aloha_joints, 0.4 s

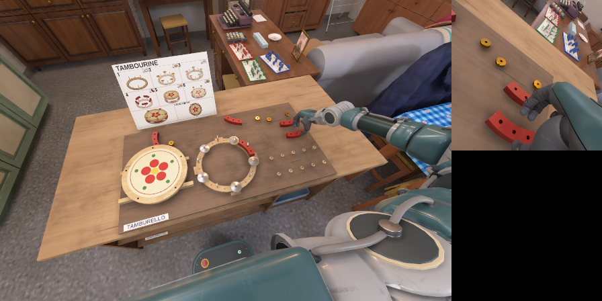R joints 48 78 -76 82 77 -26 12, 518 -490 68, 0 0 -100, 100 -4 0, 37, tips 15 21 124, 24 73 125, 6 73 125, -10 40 66, -21 39 60. Torso joints 772. Base. Camera 120 -25 680, 52 -14 -84, -27 -96 0
[0.837, 1.367, -1.323, 1.428, 1.345, -0.447, 0.216, 0.38, 0.015, 0.021, 0.124, 0.024, 0.073, 0.125, 0.006, 0.073, 0.125, -0.010, 0.040, 0.066, -0.021, 0.039, 0.060, 0.772, 0.000, 0.000, 0.000]

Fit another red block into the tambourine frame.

[0.824, 1.352, -1.329, 1.411, 1.336, -0.428, 0.216, 0.38, 0.015, 0.021, 0.124, 0.024, 0.072, 0.126, 0.006, 0.073, 0.126, -0.010, 0.040, 0.067, -0.021, 0.039, 0.060, 0.772, 0.000, 0.000, 0.000]
